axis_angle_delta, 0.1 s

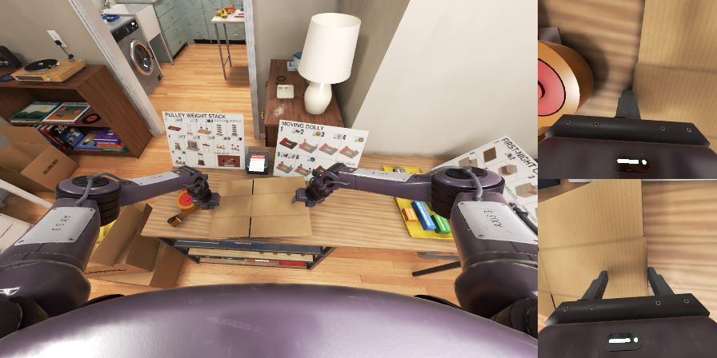R 530 -152 73, 22 19 -96, 0 -98 -19, 71. L 534 281 13, 10 0 -99, -1 -100 0, 0. Base. Head 0 54. Camera 131 1 811, 58 0 -81, 0 -100 0

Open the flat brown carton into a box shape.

right position: -0.1 0.9 4.1; rotation: 0.14 -0.98 -0.17 4.6; gripper: 7.0
left position: 0.0 -1.7 0.2; rotation: -1.00 -0.05 0.01 4.3
head: -0.2 0.0
